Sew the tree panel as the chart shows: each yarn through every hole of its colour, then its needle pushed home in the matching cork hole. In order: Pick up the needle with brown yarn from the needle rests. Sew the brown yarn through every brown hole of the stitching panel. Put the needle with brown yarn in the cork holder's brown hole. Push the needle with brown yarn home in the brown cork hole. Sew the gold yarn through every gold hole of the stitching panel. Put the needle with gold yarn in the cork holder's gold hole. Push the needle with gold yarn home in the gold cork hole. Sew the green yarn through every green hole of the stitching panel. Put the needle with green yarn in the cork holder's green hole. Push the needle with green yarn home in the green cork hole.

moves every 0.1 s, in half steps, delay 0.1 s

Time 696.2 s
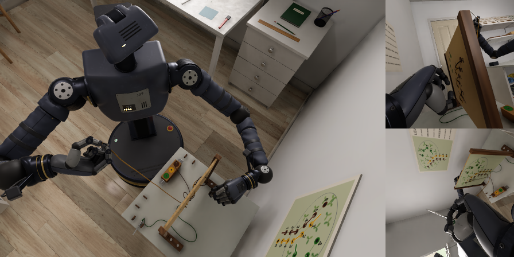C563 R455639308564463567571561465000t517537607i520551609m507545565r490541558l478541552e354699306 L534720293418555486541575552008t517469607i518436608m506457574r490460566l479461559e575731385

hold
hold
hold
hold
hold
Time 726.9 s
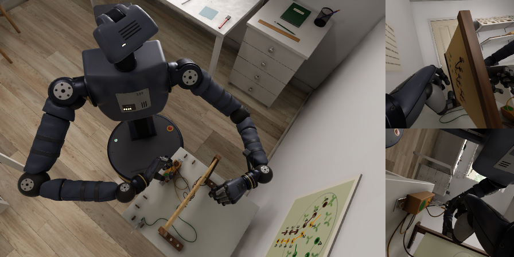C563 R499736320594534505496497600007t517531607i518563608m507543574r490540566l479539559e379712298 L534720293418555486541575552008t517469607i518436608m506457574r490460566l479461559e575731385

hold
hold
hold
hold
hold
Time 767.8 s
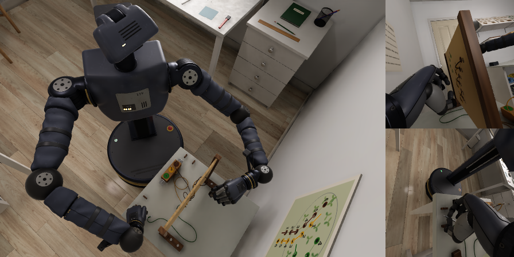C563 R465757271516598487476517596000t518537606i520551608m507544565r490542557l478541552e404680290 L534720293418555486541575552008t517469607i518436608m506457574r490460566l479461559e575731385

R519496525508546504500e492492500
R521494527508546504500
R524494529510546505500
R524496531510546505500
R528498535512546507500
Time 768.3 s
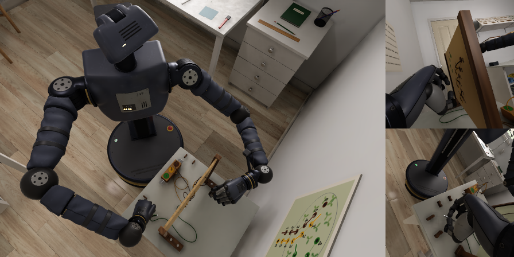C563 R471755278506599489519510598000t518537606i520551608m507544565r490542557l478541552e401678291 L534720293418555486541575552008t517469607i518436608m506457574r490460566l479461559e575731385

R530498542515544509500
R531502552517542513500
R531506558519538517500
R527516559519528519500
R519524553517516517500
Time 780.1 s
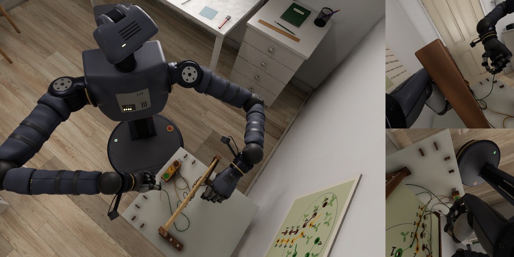C563 R489723298596528504472592529000t518537606i520551607m507545564r490542557l478541552e372676296 L527709290453583470552553567008t517469607i518436608m506457574r490460566l479461559e585712389

R511480489471458485500e504510498
R513472489473456487500
R515462487480454491500
R519450487488458495500
R521444489494464498500
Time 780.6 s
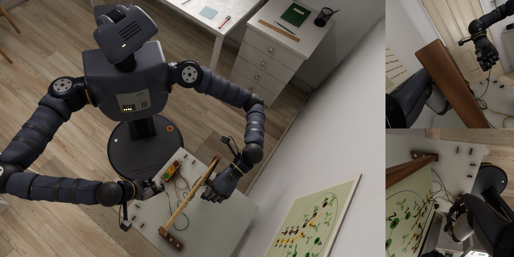C563 R492715296590521538478598498000t518537606i520551607m507545564r490542557l478541552e375680295 L527709290453583470552553567008t517469607i518436608m506457574r490460566l479461559e585712389

R523462481498478498500 L500500500
R523488473
R513502479500500500500
R504500492
hold
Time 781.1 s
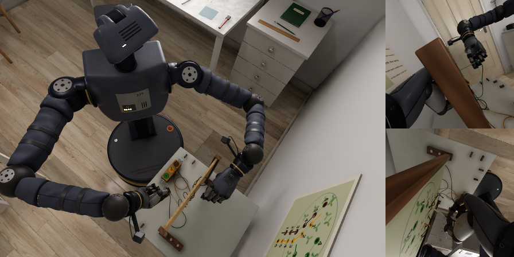C563 R497709292584521549479598493000t518537606i520551607m507545564r490542557l478541552e384679292 L527709290453583470552553567008t517469607i518436608m506457574r490460566l479461559e585712389

hold
hold
hold
hold
R500500500
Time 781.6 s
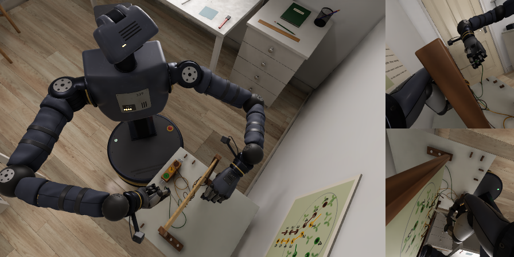C563 R497709292585521549479598493000t518537606i520551607m507545564r490542557l478541552e384679292 L527709290453583470552553567008t517469607i518436608m506457574r490460566l479461559e585712389

hold
R502500498500502500500 L496498496498506504500
R504500494500504500500 L489494489497516514500
R506500492500506500500 L485494481497524522500
R507500490498506500500 L485494479497526524500
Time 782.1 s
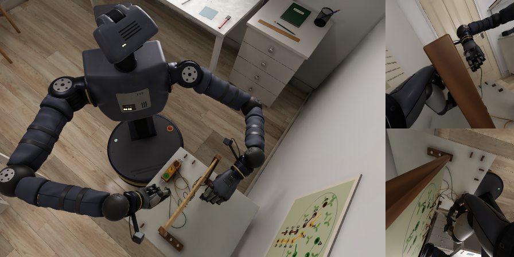C563 R497709291586521547479598494000t518537606i520551607m507545564r490542557l478541552e384679292 L526708288445579473553558562008t517469607i518436608m506457574r490460566l479461559e584715386

R507500490 L485494479497526522500
R507500488 L487496481497528522500
R509502485 L491500480499528522500
R513504479 L493502478501526522500
R517504475 L484504469503524518500
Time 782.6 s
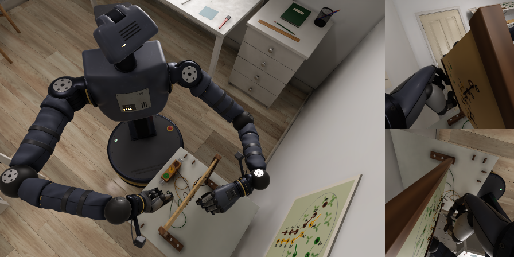C563 R500709287587522545479598493000t518537606i520551607m507545564r490542557l478541552e386679292 L522707283425565488553570548008t517469607i518436608m506457574r490460566l479461559e575723372

R519502473 L470508454507522514500
R517502475 L455510448508516506500
R511502483 L445508451508506498500
R504500492 L450510467506500494500
L461514486
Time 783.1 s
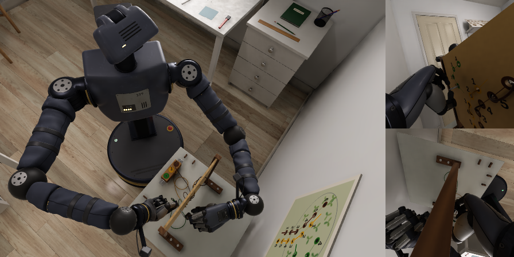C563 R504710281587522545479598493000t518537606i520551607m507545564r490542557l478541552e392680291 L511709272420560503555571544008t517469607i518436608m506457574r490460566l479461559e563722354

L478516497
hold
L498502500
R500500500
hold
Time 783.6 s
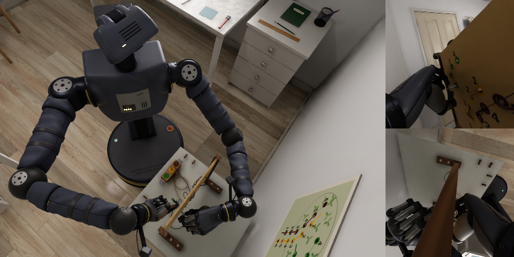C563 R504710281587522545479598493000t518537606i520551607m507545564r490542557l478541552e392680291 L507711271420561503555570545008t517469607i518436608m506457574r490460566l479461559e561723353

hold
L498498500t500496500i500504500
Lt500495500i500505500e506494502
L496498500i500505500
Li501505500
L500500500i501505500
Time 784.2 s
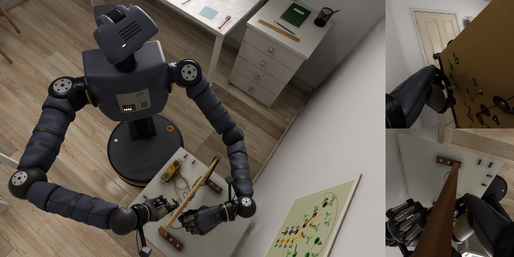C563 R504710281587522545479598493000t518537606i520551607m507545564r490542557l478541552e393680291 L507711271421561503555570545001t517464607i518441608m507457574r490460566l479461559e561723353

Lt500499500i501505500
Lt500498500i500505500
Lt500497500i500504500
hold
Lt500499498i500502498
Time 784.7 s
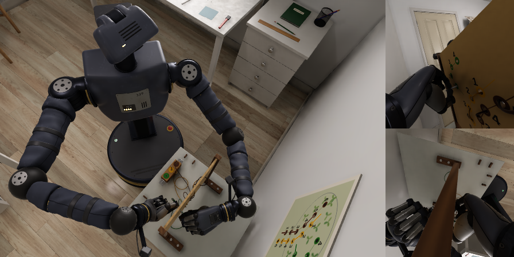C563 R504710281587522545479598493000t518537606i520551607m507545564r490542557l478541552e393680291 L507711271420561503555570545000t517463607i519447609m507457574r490460566l479461559e561723353

Lt501497497i501504497m500500497r500500497l500500498
Ll501500497
Li501504498m500500497
Lm500500497r500500497l501499498
Lm500500497l500500498
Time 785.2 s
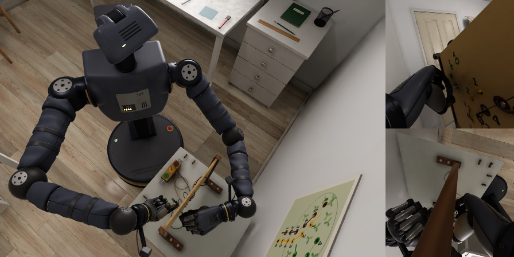C563 R504710281587522545479598493000t518537606i520551607m507545564r490542557l478541552e393680291 L507711271421561503555570545000t518462606i519448608m507457571r491460563l479461556e561723353

Lm500500497r500500497l500500498
Lt500498500i500503499m500500497l500500498
Li500502499r499499499l500499499
Rt499502499i500497498 Lm500500499
Rt500501500i500499500 Lt500498499m500500501
Rt500499500i500501500 Lr500499500l500500501
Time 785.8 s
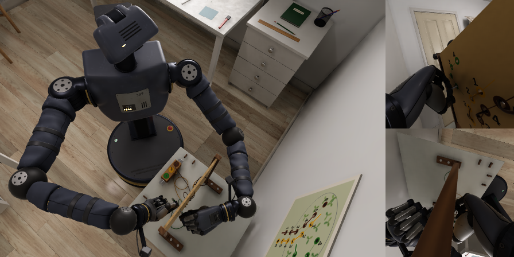C563 R504710281587522545479598493000t518537606i519551607m507545564r490542557l478541552e393680291 L507711271421561503555570545000t518462606i519448608m507456567r490460560l479460554e561723353

Rt500498500i500502500
Rt500496501i500504500
Rt500494500i499509500m500500502r500499501l500500501
Rt500495501i499510500m500499505r500499502l501498503
Rt500498500m500500506r500499506l500499503
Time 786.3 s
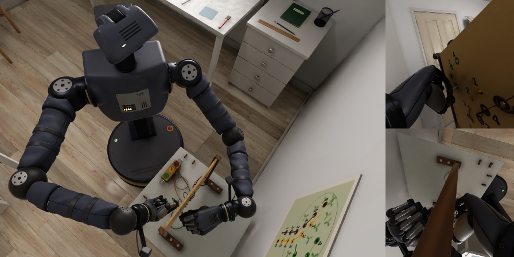C563 R504710281587522545479598493002t518533606i519556607m507545565r490542557l478541553e393680291 L507711271421561503555570545000t518462606i519448608m507456568r490459560l478460555e561723353

Rm500500506r500499505
Rm499500505r500500504l501498503
Rr500500502l501499503
Rr500500502l501499503
Rm500500501r500500502 L500500500500498500500
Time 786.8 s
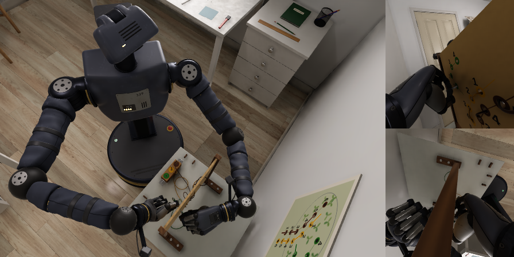C563 R504710281587522545479598493007t518531606i518563608m506544573r490541564l479539557e393680291 L507711271421561503555570545000t518462606i519448608m507456568r490459560l478460555e561723353

Ri499500500 L504500496500496498500
Rr500500501l500500501 L512500491498492498500
L525498483494484496500
R498500500 L535498476490476495500
R488496495 L543498472492476494500
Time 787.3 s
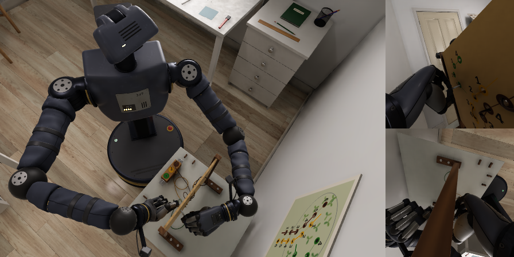C563 R504710281587522545479598493008t518531606i518563608m506544574r490541566l479539559e393680291 L510711269422562497553570547000t518462606i519448608m507456568r490459560l478460555e563723354

R473492487500502500500 L546498470494480494500
R469480488498510498500e466482506 L542494468496482494500
R472470491496518494500 L532488468496486496500
R480466495494522494500 L509472476
R488472499494520496500 L485462481500500500500
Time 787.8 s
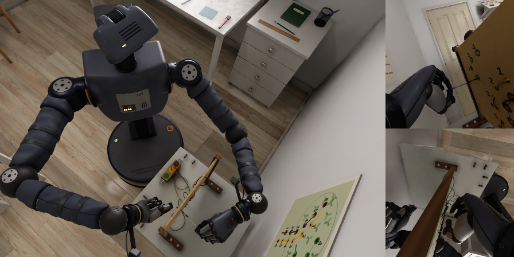C563 R498706279590521538480598493008t518531606i518563608m506544574r490541566l479539560e385677292 L521710260427565479548571552000t518462606i519448608m507456568r490459560l478460555e565720355

R506486504496512498500 L472472493502504502500
R518500507 L474488503502506502500
R518502505 L484498507
R508500502
hold
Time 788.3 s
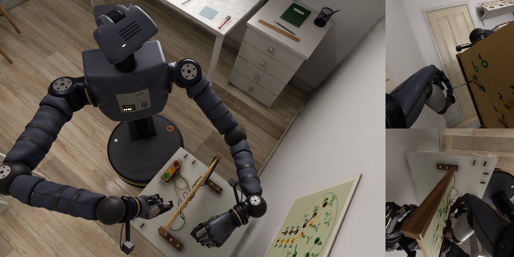C563 R500703279594520529481598492008t518531606i518563608m506544574r490541566l479539560e384674293 L516704258426564482548571552000t518462606i519448608m507456568r490459560l478460555e563718351

hold
hold
hold
L496498502502498502500
L490496505504496504500
L488496507504498504500
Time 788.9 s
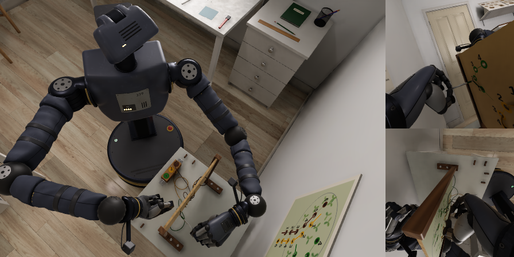C563 R500703279594520529481598492008t518531606i518563608m506544574r490541566l479539560e384674293 L516704259425564481548571552000t518462606i519448608m507456568r490459560l478460555e563718351

R500500500 L488498507502502502500
L488500509500504502500
L486500509500504502500
hold
L496500502
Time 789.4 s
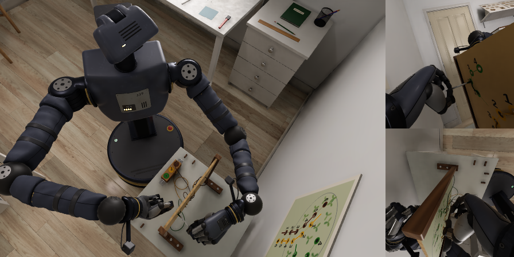C563 R500703279594520529481598492008t518531606i518563608m506544574r490541566l479539560e384675293 L512704261424563483547571553000t518462606i519448608m507456568r490459560l478460555e563720352

hold
hold
hold
R500498500500502500500 L489498511502504500500
R500496500500506502500 L477498521504508502500e504500504
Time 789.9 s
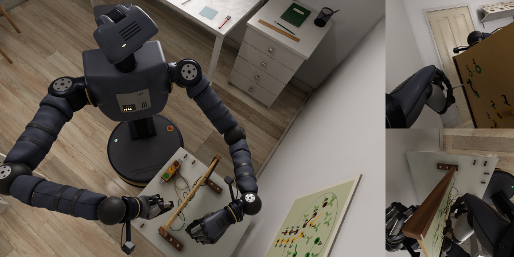C563 R500703279594520529481598492008t518531606i518563608m506544574r490541566l479539560e384675293 L512704261424563484547571553000t518462606i519448608m507456568r490459560l478460555e563720352

L471498528504510502500e504502506
L473498525502510502500e500504504
L485500515
hold
L500500500
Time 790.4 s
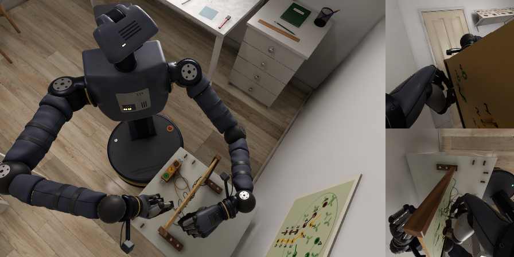C563 R500702279594521527480598493008t518531606i518563608m506544574r490541566l479539560e384673293 L506704267422562491550570551000t518462606i519448608m507456568r490459560l478460555e563721354

hold
hold
hold
hold
hold
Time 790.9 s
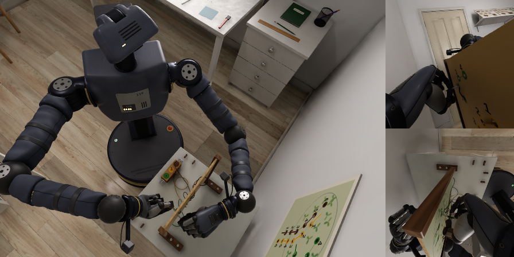C563 R500702279594521527480598493008t518531606i518563608m506544574r490541566l479539560e384673293 L506704266422562491550570551000t518462606i519448608m507456568r490459560l478460555e563721354

hold
hold
hold
hold
hold
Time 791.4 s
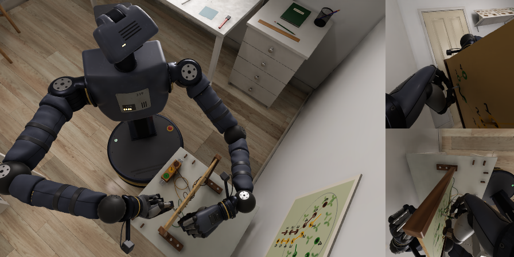C563 R500702279594521527480598493008t518531606i518563608m506544574r490541566l479539560e384673293 L506704266422562491550570551000t518462606i519448608m507456568r490459560l478460555e563721354

hold
Lt500499500i501503498
Rt500505500i501495500
R500502500
R502504500
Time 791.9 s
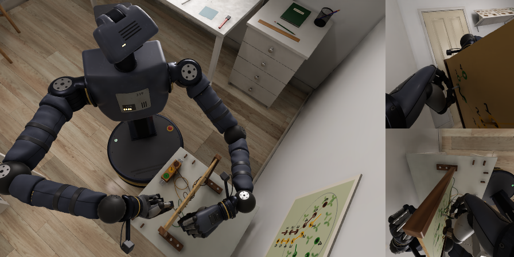C563 R500702279594521527480598493004t518533607i518561608m506544574r490541566l479539560e384673293 L506704266422562491550570551000t518463606i520448608m507456568r490459560l478460555e563721354

Ri500495500
Ri500495500
Rt500501500i500495500
Rt500502500i501495500
Rt500503500
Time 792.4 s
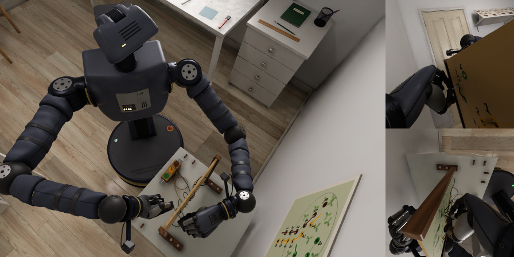C563 R500703279594521527480598493000t518536607i519554608m506544574r490541566l479539560e384674293 L506704266422562491550570551000t518463607i520448608m507456568r490459560l478460555e563721354

Rt500503500
Rt500501500i500498499
Rt500502498i500497498
Rt501504497i501495497m500500497r500500497l501500498
Rt500504497
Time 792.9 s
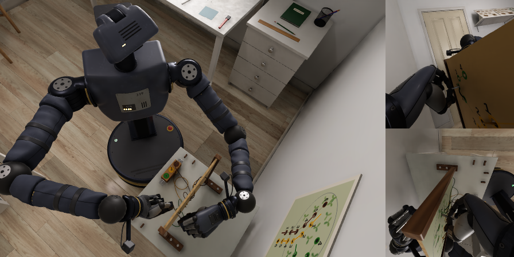C563 R500703279594521527480598493000t518538607i519552608m506544574r490541566l479539560e384674293 L506704266422562491550570551000t518463607i520448608m507456568r490459560l478460555e563721354

Rm500500497l501500497
Rt500504498m500500497r500500497l501500497
Rm500500497
Rm500500497r500500497l500500498
hold
Rm500500497r500501497l500501498
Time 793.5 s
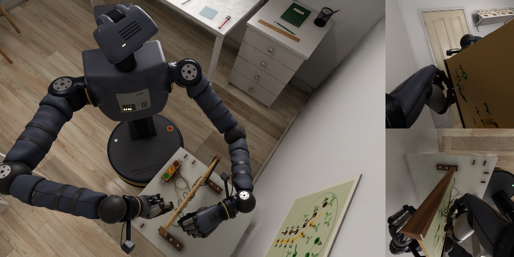C563 R500703279594521527480598493000t518538606i520552608m506544568r491540560l479539555e384674293 L506704266422562491550570551000t517463607i520448608m507456568r490459560l478460555e563721354

Li500501499
Lt500499500i500501500
Lt500501500i500499500
Rm500501499r499501499l500501499 Lt500503500i500497500
Lt500505500i500496500
Lt500507500i499491500m500500501r500500501l500500501
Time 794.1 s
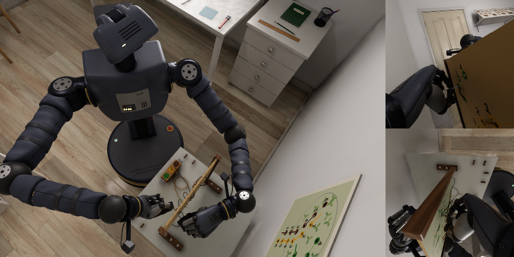C563 R500703279594521527480598493000t518538606i520552608m506544565r490542558l479540553e384674293 L506704266422562491550570551000t517464607i520446608m507456568r490459560l478460555e563721354

Lt500505501i499491500m500500504r500500502l500501502
Lt500502500m500500505l501501503
Li499497500r500500502l501501503
Lm499500503r500500502
Lr500500502l500500502
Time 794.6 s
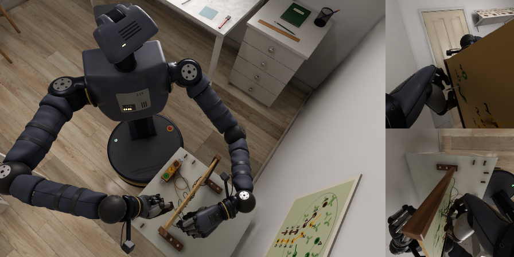C563 R500703279594521527480598493000t518538606i520552608m506545565r490542557l479541552e384674293 L506704266422562491550570551008t517469607i518437608m507457573r490459563l479461558e563721354

Lr500500502
Lr500500502
hold
Lr500501501
R494500506502500500500
R481498521504498502500
R470498536504496504500 L502498502
R464496544 L508490504
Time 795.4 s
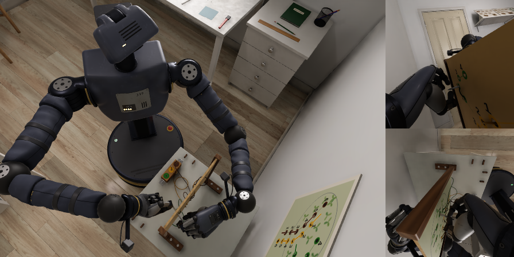C563 R498703281594521527480598494000t518538606i520552608m506545565r490542557l479541552e382674293 L506704266422562491550570551008t517469606i518437608m506457574r490460566l478461559e563721354

R464494546 L516484505500502500500
R468490546502500500500 L522476509500504500500
R482480539 L523472513500504500500
R503468528 L519468517500506500500
R519464515 L509478516500506500500
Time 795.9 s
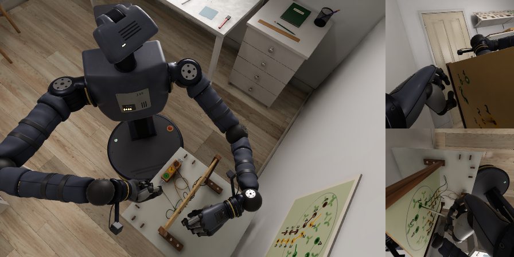C563 R490700292593521528479598495000t518538606i520552608m506545565r490542557l479541552e373672296 L510699268422562492551570550008t517469606i518437608m506457574r490460566l478461559e565718354

R524478499 L492500508500504500500
R519494487 L480514501
L484512499
hold
hold
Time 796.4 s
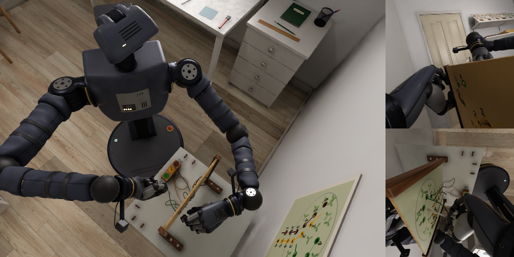C563 R495696292593522529479598496000t518538606i520552608m506545565r490542557l479541552e378670295 L509698270422562495552570549008t517469606i518437608m506457574r490460566l478461559e565718354

hold
hold
R500500498
hold
hold
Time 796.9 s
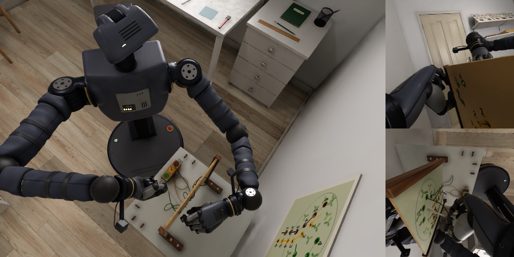C563 R495696292593522529479598495000t518538606i520552608m506545565r490542557l479541552e377670295 L509698270422562495552570549008t517469606i518437608m506457574r490460566l478461559e565718354

hold
hold
hold
hold
R504500498 L498498500
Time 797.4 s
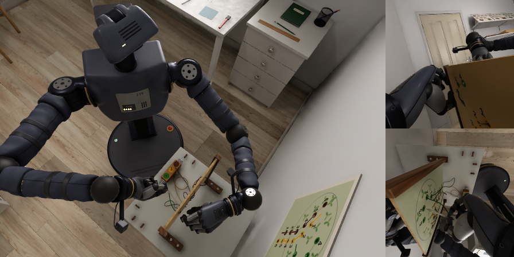C563 R495696292593522529479598495000t518538606i520552608m506545565r490542557l479541552e378670295 L509698270422562495552570549008t517469606i518437608m506457574r490460566l478461559e565718354

R508498494
R508500492
R507500490
R509500487
R513500485e514496497 L500498502
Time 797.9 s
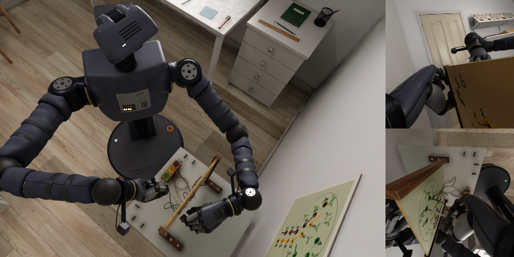C563 R496696290593522529479598496000t518538606i520552608m506545565r490542557l479541552e379670294 L508698270422562495552570549008t517469606i518437608m506457574r490460566l478461559e565718354

R517502479e518494497
R519502475
R521502473 L500500500
R521502475
R513502485498500500500
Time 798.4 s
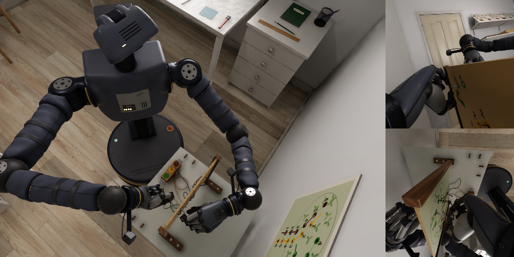C563 R501696285593522529479598496000t518538606i520552608m506545565r490542557l479541552e385670293 L508698271422562495552570549008t517469606i518437608m506457574r490460566l478461559e565718354

hold
hold
hold
hold
hold
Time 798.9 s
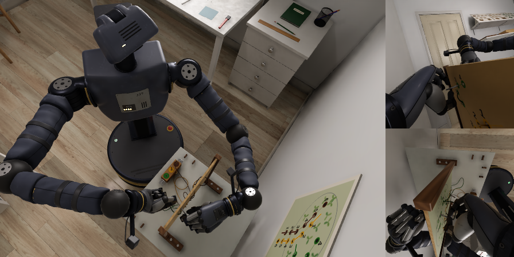C563 R502696283593522529479598495000t518538606i520552608m506545565r490542557l479541552e387670293 L508698271422562495552570549008t517469606i518437608m506457574r490460566l478461559e565718354

R500500500
Lt500495500i500505500
L498500500
L496500500i500506500
Li501506500
Lt500499500i501506500
Lt500499500i501506499
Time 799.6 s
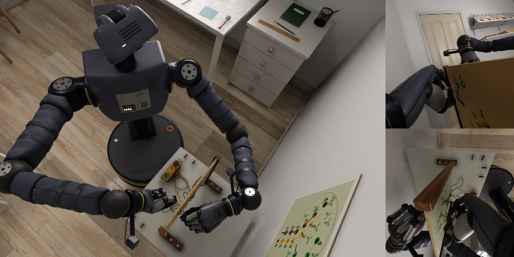C563 R502697283593522529479598495000t518538606i520552608m506545565r490542557l479541552e387670293 L508698271422562495552570549000t517464607i518442609m506457574r490460566l478461559e565718354

Lt500498500i500505499
Lt500497500i500503499
Lt500501499i500501499
Lt501499498i501503498m500500498r500500498l500500498
Lm500500497r500500497l501500497
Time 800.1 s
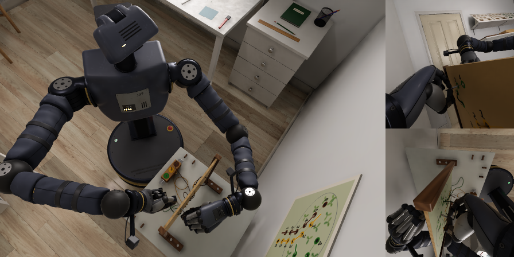C563 R502697283593522529479598495000t518538606i520552608m506545565r490542557l479541552e387670293 L508698271422562495552570549000t517463607i519447608m506457574r490460566l478461559e565718354

Lt500497498i500504498
Lt500497499i500503499m500500497r500500497l501499497
Lm500500497r500500497
Lt500497499m500500497l500500498
Lt500496499i501504498m500500497r500499497l500500498
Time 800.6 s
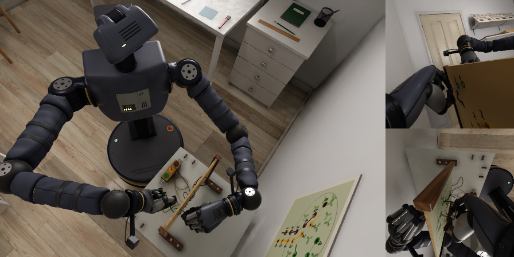C563 R502697283593522529479598495000t518538606i520552608m506545565r490542557l479541552e387670293 L508698271422562495552570549000t518463606i519449608m506457569r490460561l479460555e565718354

Lm500500497
Ll500499498
Lt500496498m500499498r499499499
Rt500502499i500498499
Rt500500499i500499500
